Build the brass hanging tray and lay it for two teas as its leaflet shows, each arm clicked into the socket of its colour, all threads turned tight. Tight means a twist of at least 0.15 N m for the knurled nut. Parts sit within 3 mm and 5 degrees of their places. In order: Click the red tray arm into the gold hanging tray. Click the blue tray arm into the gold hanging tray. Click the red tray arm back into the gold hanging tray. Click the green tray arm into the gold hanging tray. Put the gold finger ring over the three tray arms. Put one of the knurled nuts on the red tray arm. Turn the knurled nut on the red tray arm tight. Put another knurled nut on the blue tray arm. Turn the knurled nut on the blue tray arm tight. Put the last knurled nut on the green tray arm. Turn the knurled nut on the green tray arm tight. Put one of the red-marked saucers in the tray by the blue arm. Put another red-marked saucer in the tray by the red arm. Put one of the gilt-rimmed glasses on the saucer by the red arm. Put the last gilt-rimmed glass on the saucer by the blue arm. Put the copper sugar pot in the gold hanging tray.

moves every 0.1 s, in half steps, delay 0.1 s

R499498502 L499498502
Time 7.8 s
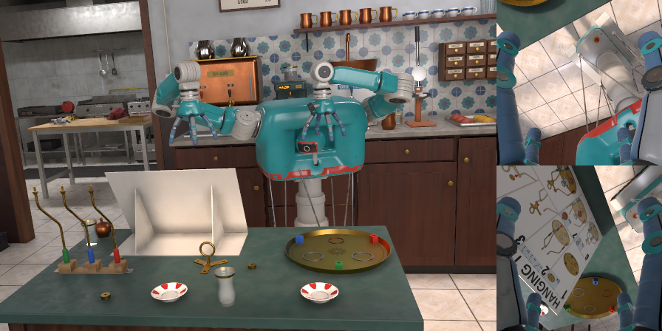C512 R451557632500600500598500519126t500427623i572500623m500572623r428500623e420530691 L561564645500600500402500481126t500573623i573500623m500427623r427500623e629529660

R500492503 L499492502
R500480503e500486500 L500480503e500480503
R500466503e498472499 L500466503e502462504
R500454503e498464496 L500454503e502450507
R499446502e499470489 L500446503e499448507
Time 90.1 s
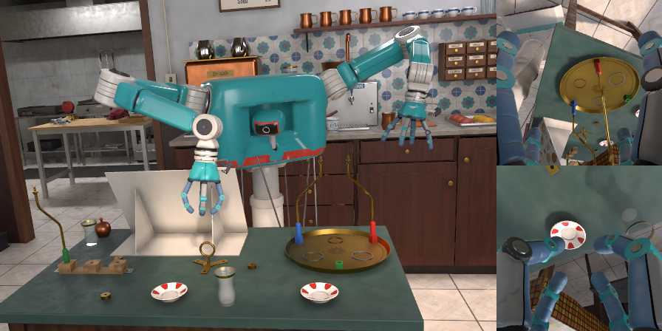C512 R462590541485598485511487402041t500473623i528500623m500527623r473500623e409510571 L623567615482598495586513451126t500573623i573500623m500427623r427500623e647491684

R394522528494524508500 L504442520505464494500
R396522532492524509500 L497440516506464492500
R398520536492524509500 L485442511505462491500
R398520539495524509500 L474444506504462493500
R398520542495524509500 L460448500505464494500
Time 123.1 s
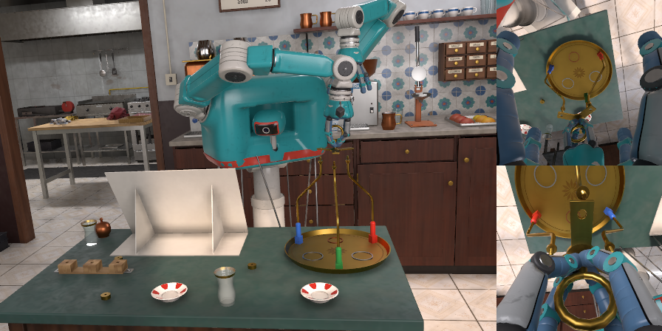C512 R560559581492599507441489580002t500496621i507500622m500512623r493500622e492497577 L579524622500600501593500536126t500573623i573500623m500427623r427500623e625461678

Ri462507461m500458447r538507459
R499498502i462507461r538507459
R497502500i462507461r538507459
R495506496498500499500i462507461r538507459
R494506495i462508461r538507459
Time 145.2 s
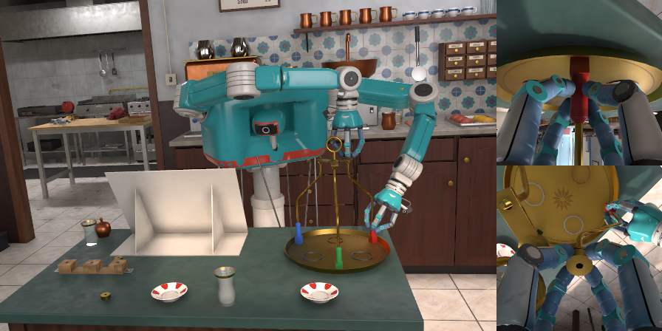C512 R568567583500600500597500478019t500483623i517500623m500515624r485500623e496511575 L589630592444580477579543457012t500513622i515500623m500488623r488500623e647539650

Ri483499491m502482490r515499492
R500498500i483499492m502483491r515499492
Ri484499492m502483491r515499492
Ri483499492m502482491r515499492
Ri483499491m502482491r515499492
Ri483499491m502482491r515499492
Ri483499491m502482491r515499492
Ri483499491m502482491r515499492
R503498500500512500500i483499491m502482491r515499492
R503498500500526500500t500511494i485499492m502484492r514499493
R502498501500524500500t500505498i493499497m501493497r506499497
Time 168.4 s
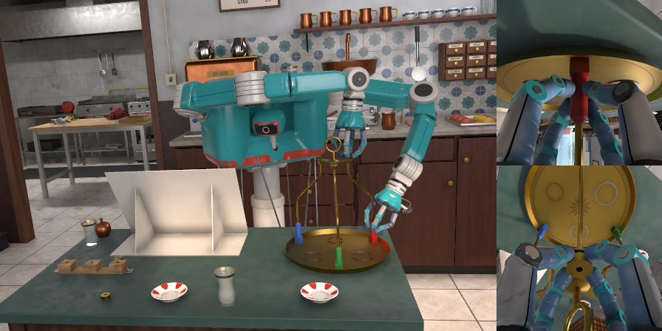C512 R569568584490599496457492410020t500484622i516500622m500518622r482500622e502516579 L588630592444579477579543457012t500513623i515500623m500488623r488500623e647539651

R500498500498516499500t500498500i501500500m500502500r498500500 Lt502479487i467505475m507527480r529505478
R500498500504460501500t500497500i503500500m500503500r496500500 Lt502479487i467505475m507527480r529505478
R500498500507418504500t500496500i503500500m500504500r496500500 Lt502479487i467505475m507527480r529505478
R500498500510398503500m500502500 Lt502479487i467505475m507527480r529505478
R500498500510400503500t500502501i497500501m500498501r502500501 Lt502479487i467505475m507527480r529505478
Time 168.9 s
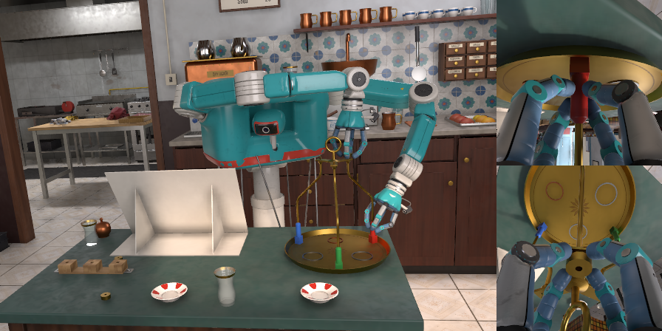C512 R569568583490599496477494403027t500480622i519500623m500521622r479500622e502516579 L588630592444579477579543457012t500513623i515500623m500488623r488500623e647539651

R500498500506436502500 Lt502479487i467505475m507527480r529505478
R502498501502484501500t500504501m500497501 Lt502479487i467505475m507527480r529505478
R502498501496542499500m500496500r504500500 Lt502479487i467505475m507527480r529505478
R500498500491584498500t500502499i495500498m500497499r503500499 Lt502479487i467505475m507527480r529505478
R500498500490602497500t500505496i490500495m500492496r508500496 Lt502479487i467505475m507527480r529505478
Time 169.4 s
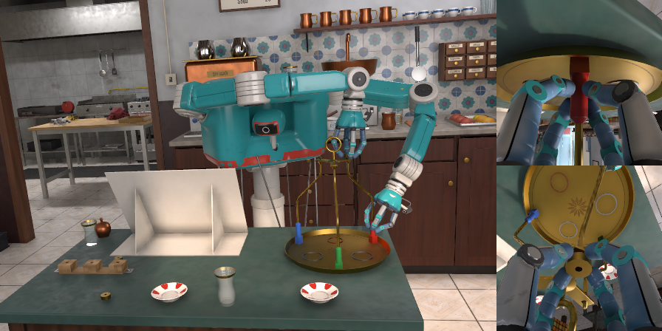C512 R569568584489599496493495400022t500483624i517500624m500518623r481500623e502516579 L588630592444579477579543457012t500513623i515500623m500488623r488500623e647539651

R500498500490600497500t500505497 Lt502479487i467505475m507527480r529505478
R500498500493562496500t500501500i497500499m500498499r502500499 Lt502479487i467505475m507527480r529505478
R499496502498514499500t500498502i502500501m500502501r498500501 L500506503t502479487i467505475m507527480r529505478
R499496502504460501500t500497501i503500501m500503501r497500501 Lt502479487i467505475m507527480r529505478
R500498500507418504500t500496501i504500500m500504501r495500501 Lt502479487i467505475m507527480r529505478
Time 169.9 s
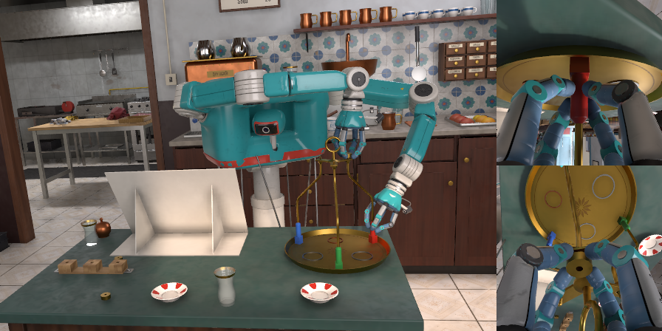C512 R569568584490599496446491416023t500482624i517500624m500519623r481500623e502515579 L588630592444579477579543457012t500513623i515500623m500488623r488500623e647539651

R500500500510398503500t500495500i505500500m500505500r494500501 Lt502479487i467505475m507527480r529505478
R502498501510400503500t500504499i497500499m500496499r504500500 Lt502479487i467505475m507527480r528505478
R500498500506438502500t500506498i493500498m500494498r506500498 L500508503t502479487i467505475m507527480r528505478
R500498500502486501500t500510497i487500495m500488496r512500496 Lt502479487i467505475m507527480r528505478
R500498500496540499500t500501500i499500500m500499500r502500500 Lt502479487i467505475m507527480r528506478
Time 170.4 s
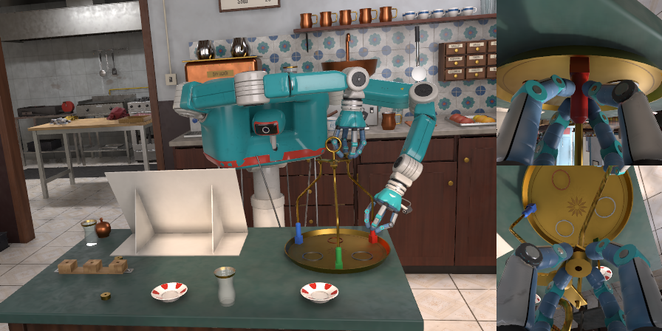C512 R569568584490599496514497401022t500483623i517500623m500518623r481500623e502516579 L588630592444579477579543457012t500513623i515500623m500488623r488500623e647539651

R500498500491582498500t500504498i494500497m500495498r506500498 Lt502479487i467505475m507527480r528506478
R500498500490602497500t500508496i488500494m500489495r512500495 Lt502479487i467505475m507527480r528506478
R500498500490600497500i488500494r511500495 Lt502479487i467505475m507527480r528506478
R500498500494564498500t500502500i497500499m500497499r503500499 Lt502479487i467505475m507527480r528506478
R500496500498516499500t500498501i502500501m500502501r498500501 Lt502479487i467505475m507527480r528506478
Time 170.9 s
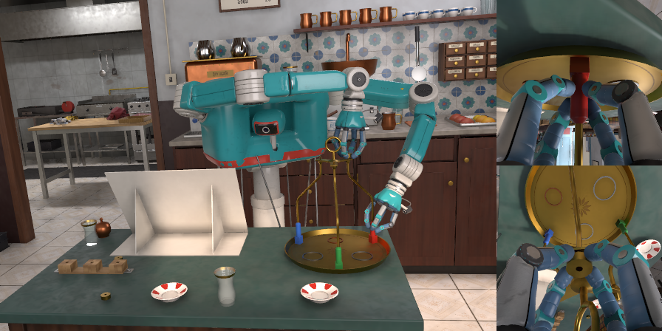C512 R569568583489599496444491417020t500484623i516500623m500517623r483500623e502515579 L588630592444579477579543457012t500513623i515500623m500488623r488500623e647539651

R500496500504460501500t500497500i503500500m500503500r496500500 Lt502479487i467505475m507527480r528506478
R502498501507416504500t500496500i504500500m500504500r495500500 Lt502479487i467505475m507527480r528506478
R502500501510396503500t500496500i504500500m500504500 Lt502479487i467505475m507527480r528506478
R499500502510400503500t500503500i497500500m500496500r504500500 Lt502479487i467505475m507527480r528506478
R499498502506438502500m500495500r504500500 Lt502479487i467505475m507527480r528506478
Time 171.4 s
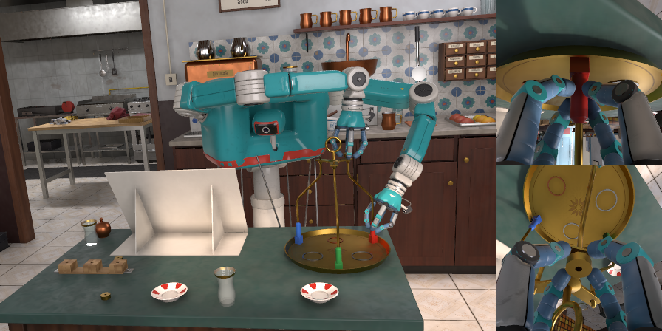C512 R569568584490599496497496400029t500479623i520500623m500521623r478500623e502516579 L588630592444579477579543457012t500513623i515500623m500488623r488500623e647539651

R500498500502486501500r505500500 Lt502479487i467505475m508527480r528506478
R502498501496540499500t500501499i497500499m500498499r502500499e500508500 Lt502479487i467505475m508527480r528506478
R500498500493582496500t500504497i493500496m500493496r507500496 Lt502479487i467505475m508527480r528506478
R500498500490604497500t500508495i488500493m500487493r512500494 Lt502479487i467505475m508527480r528506478
R500498500490602497500t500509496i486500493m500485493r513500494 Lt502479487i467505475m508527480r528506478
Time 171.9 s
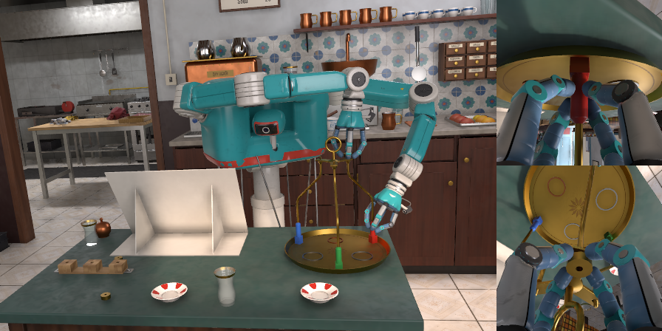C512 R568568584490599496475494403021t500483622i517500623m500518623r482500622e502517579 L588630592444579477579543457012t500513623i515500623m500488623r488500623e647539651

R502496501493564499500 Lt502479487i467505475m508527480r528506478
Ri486500493m500486493 Lt502479487i467505475m508527480r528506478
R500496500498504499500t500508496r512500494 Lt502479487i467506475m508527480r528506478
Lt502479487i467506475m508527480r528506478
R500496500500500500500 Lt502479487i467506475m508527480r528506478
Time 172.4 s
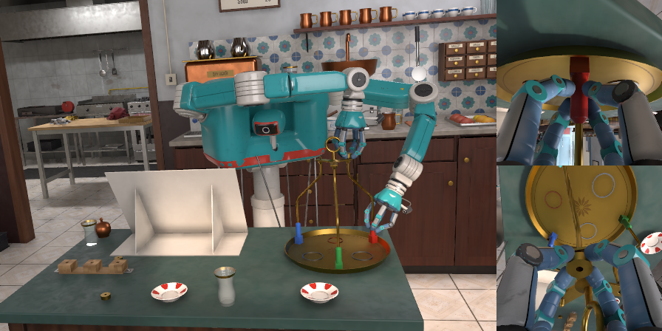C512 R568568583490599496440491420019t500484622i516500622m500517623r483500622e502516579 L589630592444579477579543457012t500513623i515500623m500488623r488500623e647539651

Lt502479487i467506475m508527480r528506478
Lt502479487i467506475m508527480r528506478
Rt500506497i490500495m500489495r509500496 Lt502479487i467506475m508527480r528506478
R502496501500498500500t500502499i496500499m500496499r503500499 Lt502479487i467506475m508527480r528506478
R502496501500490500500t500499500i501500500m500501500r499500500 Lt502479487i467506475m508527480r528506478
R500496500504456501500t500498500i502500500m500502500r498500500 Lt502479487i467506475m508527480r528506478
R500496500509418502500t500497500i503500500m500503500r497500500 Lt502479487i467506475m508527480r528506478
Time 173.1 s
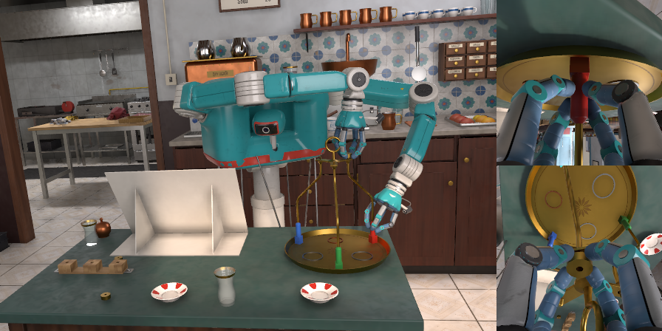C512 R569568584490599496443491418021t500484622i517500623m500518623r482500622e502516579 L589630592444579477579543457012t500513623i515500623m500488623r488500623e647539651

R500498500510398503500t500497500 Lt502479487i467506475m508527480r528506478
R500500500510400503500t500502501i498500500m500497500r502500501 Lt502479487i467506475m508527480r528506478
R500500503506438502500 Lt502479487i467506475m508527480r528506478
R500498500502486501500i497500500m500496500 Lt502479487i467506475m508527480r528506478
R500498500496540499500t500501499i497500499m500497498r502500499 Lt502479487i467506475m508527480r528506478
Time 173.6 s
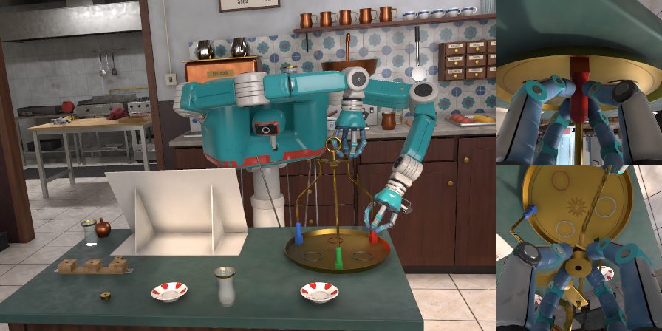C512 R569568584490599496514497401023t500482623i518500623m500518623r481500623e502517579 L589630592444579477579543457012t500513623i515500623m500488623r488500623e647539651

R500498500491582498500t500504497i492500496m500491496r508500496 Lt502479487i467506476m508527481r528506479
R500498500490602497500t500508495i487500493m500486493r513500493 Lt502479487i467506476m508526481r528506479
R502498501490600497500t500505497i492500496m500491496r508500496 Lt502479487i467506476m508526481r528506479
R502496501494564498500t500501500i498500499m500498499r502500499 Lt502479487i467506475m508526480r528506478
R502496501498516499500t500498501i502500501m500502500r498500501 L500506503t502479487i467506476m508526481r528506479
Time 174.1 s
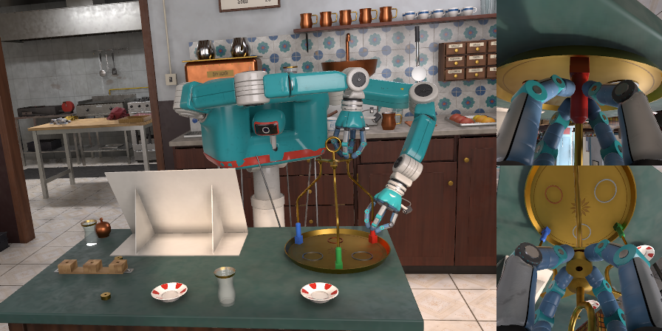C512 R569568583490599496449491414020t500484622i516500622m500517623r483500622e502516579 L589630592444579477579543457012t500513623i515500623m500488623r488500623e647539651

R500496500504460501500t500497501i503500501m500503500r497500501 Lt502479487i467506476m508526481r528506479
R500498500507416504500t500496500i504500500m500504500r496500500 Lt502479487i467506476m508526481r528506479
R499500502510396503500t500496500i504500500m500504500r496500500 L500508503t502479487i467506476m508526481r528506479
R500498503510400503500t500503500i497500500m500496500r504500500 Lt502479487i467506476m508526481r528506479
R500498500506438502500t500503500i495500499m500495499r505500499 Lt502479487i467506476m508526481r528506479
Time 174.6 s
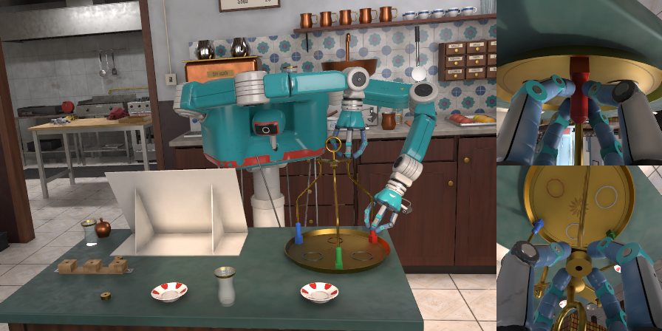C512 R569568584490599496488495401028t500479623i520500623m500521623r479500623e502516579 L589630592444579477579543457012t500513623i515500623m500488623r488500623e647539651

R501498498502486501500t500502500i498500500m500497500r502500500 Lt502479487i467506476m508526481r528506479
R500498500496540499500t500501500i498500499m500498499r502500499 Lt502479487i467506476m508526481r528506479
R500498500491582498500t500505497i492500496m500492496r508500496 Lt502479487i467506476m508526481r528506479
R500498500490604497500t500509496i486500493m500486493r515500493 Lt502479487i467506476m508526481r528506479
R500498500490600497500t500507497i488500495m500488495r512500495 Lt502479487i467506476m508526481r528506479
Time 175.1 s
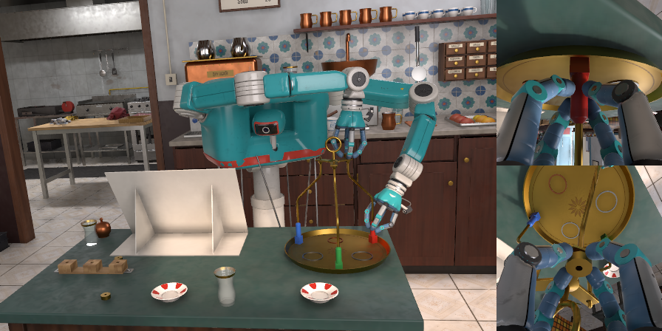C512 R568568584489599496485494401022t500482623i517500622m500518623r482500623e502516579 L589630592444579477579543457012t500513623i515500623m500488623r488500623e647539651

R500496500494562498500t500501500i497500499m500497499r503500499 Lt502479487i467506476m508526481r528506479
R502496501498516499500t500498501i502500501m500502501r498500501 Lt502479487i467506476m508526481r528506479
R502498501504460501500t500496500i503500500m500504500r496500500 Lt502479487i467506476m508526481r528506479
R500498500507416504500t500496500i504500500m500504500r496500500 Lt502479487i467506476m508526481r528506479
R500498500510398503500 Lt502479487i467506476m508526481r528506479
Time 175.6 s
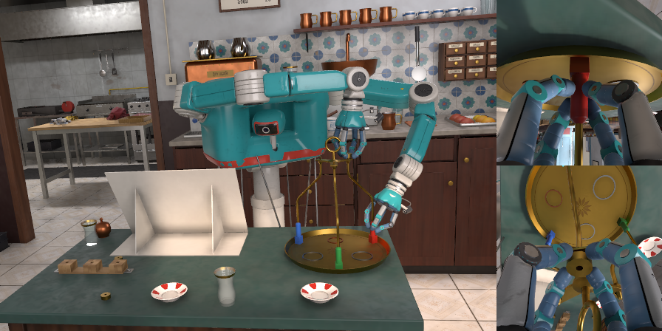C512 R569568584490599496452492413024t500482623i518500623m500519623r481500623e502516579 L589630592444579477579543457012t500513623i515500623m500488623r488500623e647539651

R499498502510400503500t500503501i497500501m500496501r503500501 Lt502479487i467506476m508526481r528506479
R499498502506438502500m500496501 Lt502479487i467506476m508526481r528506479
R500498500502486501500m500495500 Lt502479487i467506476m508526481r528507479
R503498500496540499500t500501499i498500499m500497498r502500499 Lt502479487i467506475m509526481r528507479
R502498501491582498500t500504497i493500496m500492496r507500496 Lt502479487i467506475m509526481r528507479
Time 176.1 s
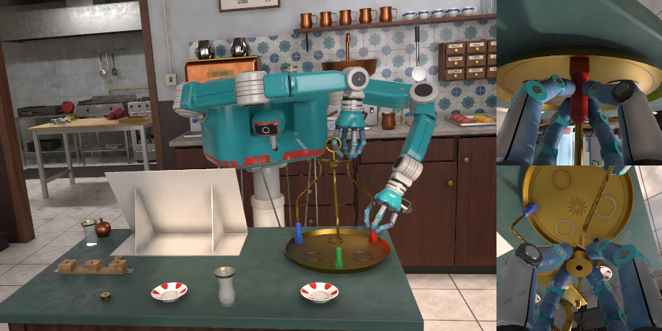C512 R568568584489599496513497401023t500482623i518500624m500519624r481500624e502516579 L589630592444579477579543457012t500513623i515500623m500488623r488500623e647539651

R500498500490602497500t500507496i489500494m500488494r511500494 Lt502479487i467506475m509526481r528507479
R500498500490600497500 Lt502479487i467506476m509526481r528507479
R500498500493564496500t500503499i494500497m500493497r506500497 L500506503t502479487i467506475m509526481r528507479
R500498503498516499500t500497500i501500499m500501499r499500499 Lt502479487i467506475m509526481r527507479
R500498503504460501500t500494501i506500501m500505500r495500501 Lt502479487i467506475m509526481r527507479
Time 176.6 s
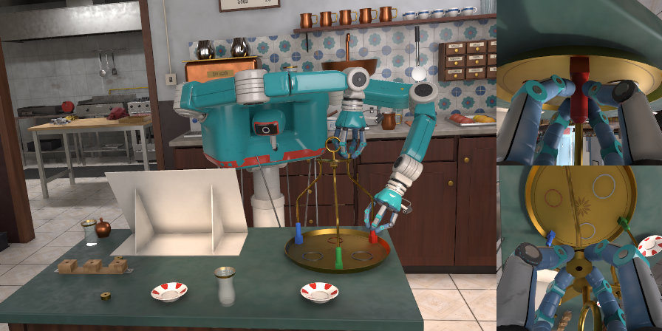C512 R569568583490599496442491419019t500484622i516500622m500517623r483500622e502515579 L589630592444579477579543457012t500513623i515500623m500488623r488500623e647539651

R502498501509416502500t500493501i507500501m500506500r494500501 Lt502479487i467506475m509526481r527507479
R500496500510396503500i506500501m500505501 Lt502479487i467506475m509526481r527507479
R500498500510400503500t500503501i497500501m500497501r502500501 L500508503t502479487i467506475m509526481r527507479
R500498500506438502500t500504500m500496500 Lt502479487i467506475m509526481r527507479
R500498500502486501500t500505500i495500500m500495500r504500500 Lt502479487i467506475m509526481r527507479
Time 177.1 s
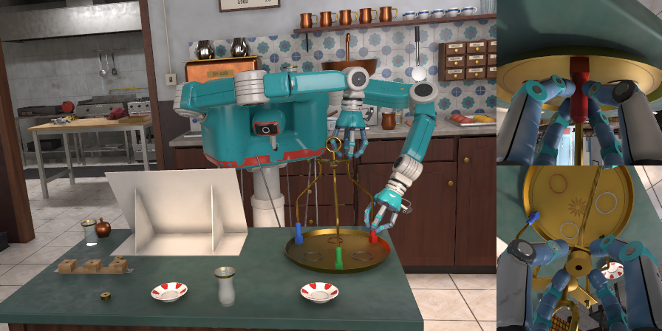C512 R569568584490599496505497400031t500478623i522500623m500522623r478500623e502516579 L589630592444579477579543457012t500513623i515500623m500488623r488500623e647539651

R500498500496540499500t500501500i498500499m500498500r501500500e498508499 Lt502479487i467506475m509526481r527507479
R500498500491582498500t500504499i493500497m500493498r506500498 Lt502479487i467506475m509526481r527507479
R500498500490604497500t500502500i498500500m500497500r503500500 Lt502479487i467506475m509526481r527507479
R502498501490600497500t500503499i494500498m500494498r506500498 Lt502479487i467506475m509526481r527507479
R502498501494564498500t500507497i489500495m500489495r511500495 Lt502479487i467506475m509526481r527507479
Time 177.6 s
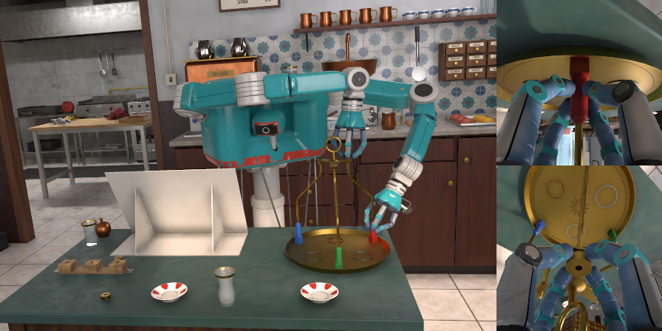C512 R569568583490599496465493406021t500483623i517500623m500517623r482500623e502517579 L589630592444579477579543457012t500513623i515500623m500488623r488500623e647539651

R500498500497524500500t500507496i488500494m500488494 Lt502479487i467506475m509526481r527507479
Rm500488494 Lt502479487i467506475m509526481r527507479
Rt500506497 Lt502479487i467506475m509526481r527507479
Rt500504498i492500496m500491496r508500496 Lt502479487i467506475m509526481r527507479
Rt500502500i497500499m500497499r503500499 Lt502479487i467506475m509526481r527507479
R500498503500490500500t500499500i501500500m500501500r499500500 Lt502479487i467506475m509526481r527507479
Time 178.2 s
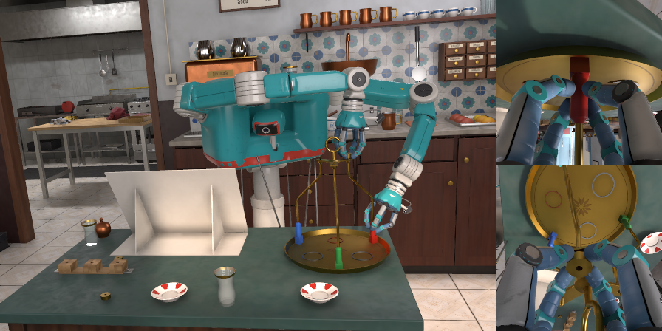C512 R569568583489599496441490420020t500484622i516500623m500517623r483500623e502516579 L589630592444579477579543457012t500513623i515500623m500488623r488500623e647539651

R500498503504454501500t500498500i502500500m500502500r498500500 Lt502479487i467506475m509526481r527507479
R500498500509418502500t500497500i503500500m500503500r497500500 Lt502479487i467506475m509526481r527507479
R500498500510398503500t500497500i503500500m500503500r496500500 Lt502479487i467507475m509526481r527507479
R500498500510400503500t500503501i498500501m500497500r503500501 Lt502479487i467507475m509526481r527507479
R502498501506438502500t500503499i495500498m500494498r505500499 Lt502479487i468507475m509526481r527507479
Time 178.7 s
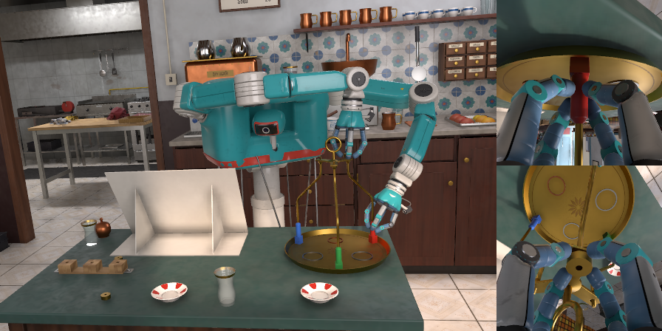C512 R568568584490599496497495400026t500480623i519500623m500520623r480500623e502517579 L589630592444579477579543457012t500513623i515500623m500488623r488500623e647539651

R500498500502486501500t500502500i497500500m500496500r503500500 Lt502479487i468507475m509526481r527507479
R500498500496540499500t500502499i496500498m500496498r503500498 Lt502479487i467507475m509525481r527507479
R500498500493582496500t500506498i492500497m500492496r508500496 Lt502479487i468507476m509525482r527507479
R500498500490604497500t500508496i488500494m500488494r512500494 Lt502479487i468507476m509525482r527507479
R500498500490600497500t500505497i492500496m500491496r508500496 Lt502479487i468507476m509525482r527507479
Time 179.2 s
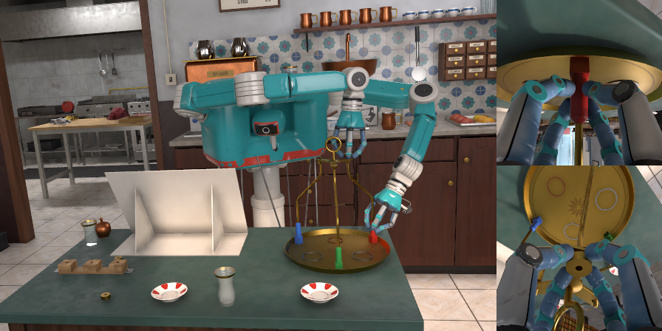C512 R568568584490599496475494403020t500484623i516500623m500517623r483500622e502517579 L589630592444579477579543457012t500513623i515500622m500488623r488500623e647539651

R502496501494562498500t500501499i498500499m500497499r502500499 Lt502479487i468507476m509525482r527507479
R500496500498516499500t500498501i502500501m500501501r498500501 Lt502479487i468507476m509525482r527507479
R502496501504460501500t500497500i503500500m500503500r497500500 Lt502479487i468507476m509525482r527507480
R502498501507418504500t500496500i504500500m500504500r496500500 Lt502479487i468507476m509525482r527507480
R500498500510398503500t500496500i504500500r496500500 Lt502479487i468507476m509525482r527507480
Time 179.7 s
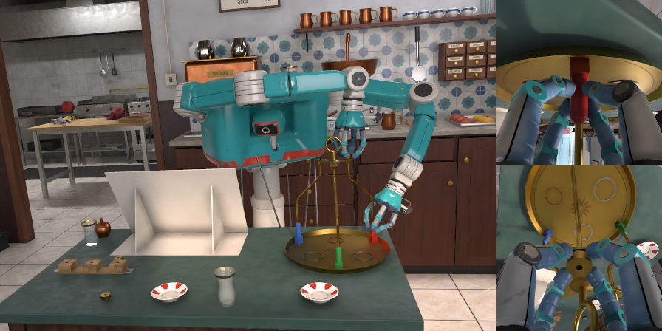C512 R569568584490599496460492409024t500482622i518500623m500519623r481500623e502516579 L589630592444579477579543457012t500513623i515500622m500488623r488500623e647539651

R500498500510400503500t500503501i497500500m500496500r503500501 Lt502479487i468507476m509525482r527507480
R500498500506436502500t500503501r504500501 Lt502479487i468507476m509525482r527507480
R502500501502484501500t500504500 Lt502479487i468507476m509525482r527507480
R500498500496540499500t500502499i497500499m500496498r503500498 Lt502479487i468507476m509525482r527507480
R500498500491584498500t500506497i492500496m500491495r509500495 Lt502479487i468507476m509525482r527507480
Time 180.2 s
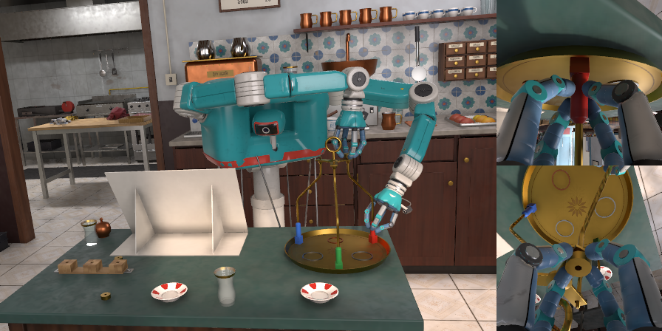C512 R569568584490599496510497401022t500482623i517500623m500518624r481500624e502517579 L589630592444579477579543457012t500513623i515500622m500488623r488500623e647539651

R500498500490604497500t500510495i486500493m500485492r515500492 Lt502479487i468507476m509525482r527507480
R500498503490600497500t500508496i488500494m500487494r512500494 Lt502479487i468507476m510525482r527507480
R500496503494562498500t500502499i497500499m500496499r503500499 Lt502479487i468507476m510525482r527507480
R502496501498514499500t500498501i502500501m500502501r498500501 Lt502479487i468507476m510525482r527507480
R502496501504460501500t500496501i503500501m500503501r496500501 L500506503t502479487i468507476m510525482r527507480
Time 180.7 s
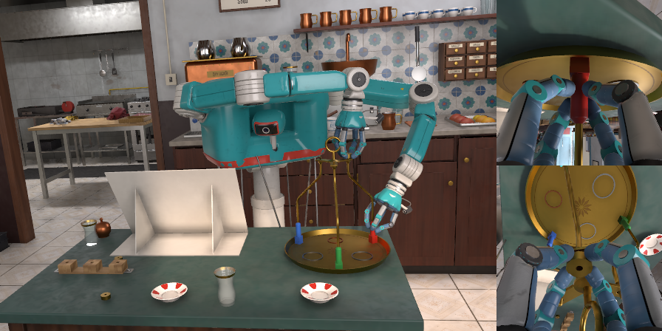C512 R569568583490599496442491419020t500483622i516500623m500517623r483500623e502516579 L589630592444579477579543457012t500513623i515500622m500488623r488500623e647539651

R499498502509418502500t500495500i504500500m500504500r496500500 Lt502479487i468507476m510525482r527507480
R499500502510398503500t500496500i504500500m500504500r496500500 Lt502479487i468507476m510525482r527507480
R500498500510400503500t500504500i497500500m500496499r504500500 L500508503t502479487i468507476m510525482r527507480
R502498501506438502500t500504499i494500498m500493497r505500498 Lt502479487i468507476m510525482r527507480
R500498500502486501500t500502500i497500500m500496499r503500500 Lt502479487i468507476m510525482r527507480
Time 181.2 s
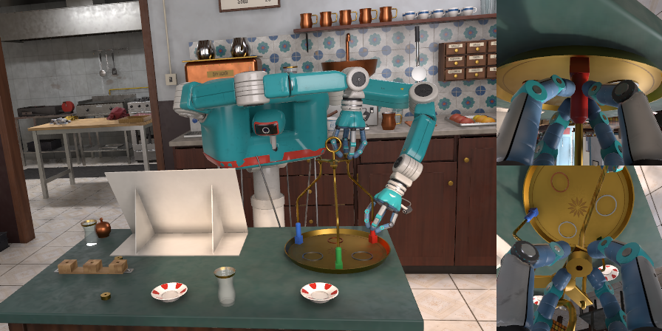C512 R569568584490599496511497401025t500481623i519500623m500519623r480500623e502516579 L589630592444579477579543457012t500513623i515500622m500488623r488500623e647539651

R500498500496540499500t500501500i498500499m500497499r503500499 Lt502479487i468507476m510525482r527507480
R500498500491582498500t500505498i492500497m500491497r508500497 Lt502479487i468507476m510525482r527507480
R500498500490602497500t500508497i489500495m500488495r512500495 Lt502479487i468507476m510525482r527507480
R500498500490600497500t500505497i492500496m500491496r508500496 Lt502479487i468507476m510525482r527508480
R500498500493564499500t500501500i498500499m500498499r502500499 Lt502479487i468507476m510525482r527508480
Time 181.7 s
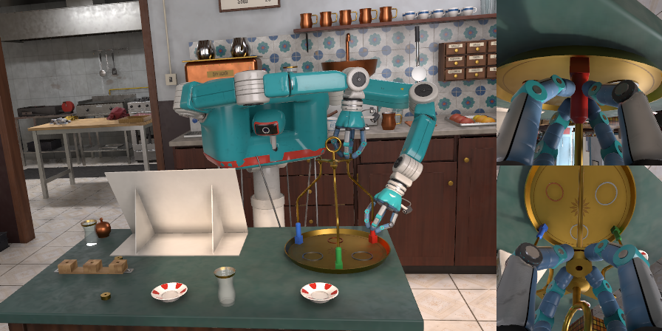C512 R569568583490599496457492410020t500484622i516500623m500517623r483500622e502516579 L589630592444579477579543457012t500513623i515500622m500488623r488500623e647539651

R502496501497516500500t500498500i502500500m500502500r498500500 Lt502479487i468507476m510525482r527508480
R502496501504458501500t500496500i503500500m500503500r496500500 Lt502479487i468507476m510525482r527508480
R499498502509416502500t500495500i504500500m500504500r495500500 Lt502479487i468507476m510525482r527508479
R500500500510398503500r497500500 Lt502479487i468507476m510525482r527508479
R500498500510400503500t500503501i497500501m500496500r503500501 Lt502479487i468507476m510525483r527508480
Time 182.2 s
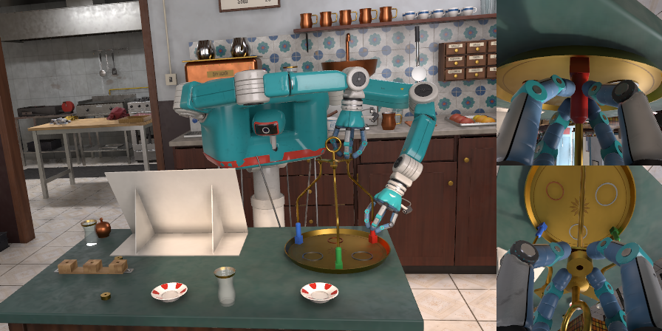C512 R568568584490599496478494403028t500479622i519500623m500520623r479500622e502516579 L589630592444579477579543457012t500513623i515500622m500488623r488500623e647539651

R500498500506438502500t500503501m500495500r503500501 Lt502479487i468507476m510525483r527508480
R500498500502486501500t500504500r504500500 Lt502479487i468507476m510525483r527508480
R500498500496540499500t500501499i498500499m500498499r502500499e503508500 Lt502479487i468507476m510525483r527508480
R502498501493582496500t500504498i493500496m500494497r506500497 Lt502479487i468507476m510525483r527508480
R500498500490604497500t500507497i489500494m500489494r511500495 Lt502479487i468507476m510525482r527508479
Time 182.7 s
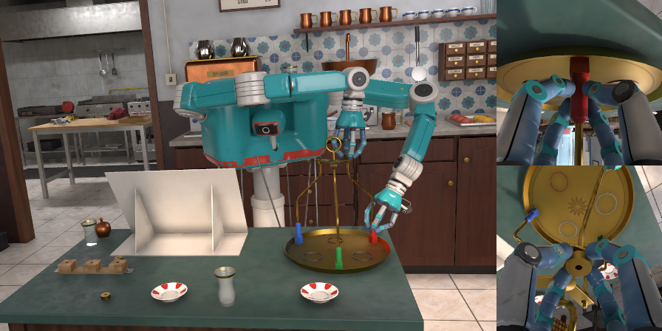C512 R569568584489599496494495400023t500482623i517500624m500518623r481500623e502517579 L589630591444579477579543457012t500513623i515500622m500488623r488500623e647539651

R500498500490600497500t500507497i489500494m500488494 Lt502479487i468507476m510525483r527508480
R502496501494564498500m500489495 Lt502479487i468507476m510525483r527508480
Ri490500495 Lt502479487i468507476m510525483r527508480
R500496503498504499500 Lt502479487i468507476m510525483r527508480
Lt502479487i468507476m510525483r527508480
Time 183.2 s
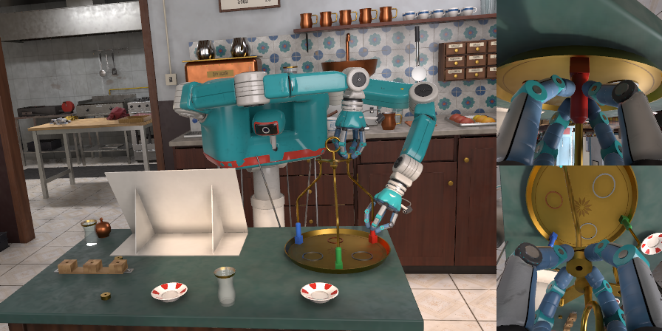C512 R569568583490599497440491420020t500484622i516500622m500517623r483500622e502516579 L589630591444579477579543457012t500513623i515500622m500488623r488500623e647539651

Ri489500495m500488494r510500495 Lt502479487i468507476m510525483r527508480
Rt500505498i491500496m500490496r508500497 L500506503t502479487i468507476m510525483r527508480
Rt500502499i497500499m500497499r503500499 Lt502479487i468507476m510525483r527508480
R502496501502490501500t500499500i501500500m500501500r499500500 Lt502479487i468507476m510525483r527508480
R500496500503454503500t500498500i502500500m500502500r498500500 Lt502479487i468507476m510525483r527508480
R500498500507418504500t500496500i503500500m500503500r497500500 Lt502479487i468507476m510525483r527508480
R500498500510398503500t500497500 Lt502479487i468507476m510525483r527508480
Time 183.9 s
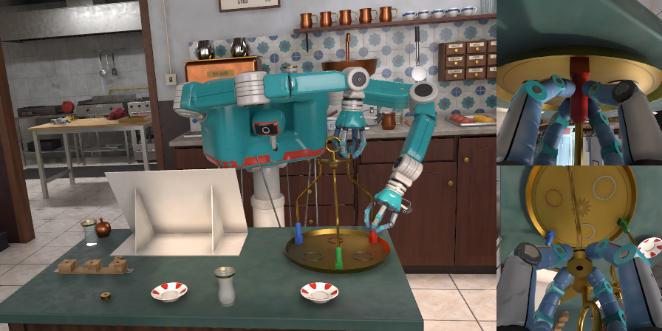C512 R569568584490599496452492412023t500483622i517500623m500519623r481500622e502516579 L589630591444579477579543457012t500513623i515500623m500488623r488500623e647539651

R500500500510400503500t500502501i498500500m500496500r503500501 L500508503t502479487i468507476m510525483r527508480
R500498500506438502500t500503501 Lt502479487i468507476m510525483r527508480
R500498500502486501500t500503501m500496500 Lt502479487i468507476m510525483r527508480
R500498500496540499500t500501499i497500499m500497498r503500498 Lt502479487i468507476m510525483r527508480
R500500500493584496500t500504497i492500496m500492495r508500495 Lt502479487i468507476m510525483r527508480
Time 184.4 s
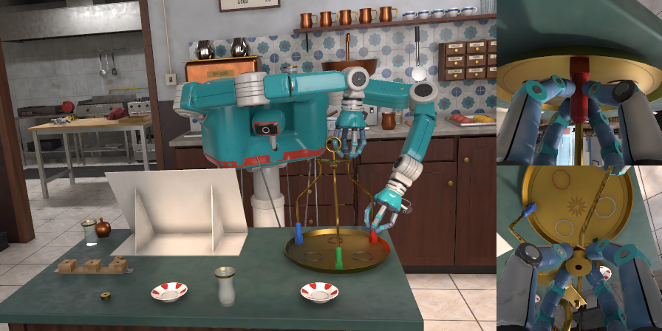C512 R569568583490599496513497401022t500482623i517500623m500518624r481500624e502517579 L589630591444579477579543457012t500513623i515500622m500488623r488500623e647539651

R500498500490604497500t500508495i487500493m500486492r513500492 Lt502479487i468507476m510525483r527508480
R502498501490600497500t500506497i490500495m500489495r510500495 Lt502479487i468507476m510525483r527508480
R502496501494562498500t500501500i497500499m500497499r503500499 Lt502479487i468507476m510525483r527508480
R500496503498514499500t500498501i502500501m500502501r498500501 Lt502479487i468507476m510525483r527508480
R502496501504460501500t500497501i503500501m500503501r497500501 Lt502479487i468507476m510525483r527508480
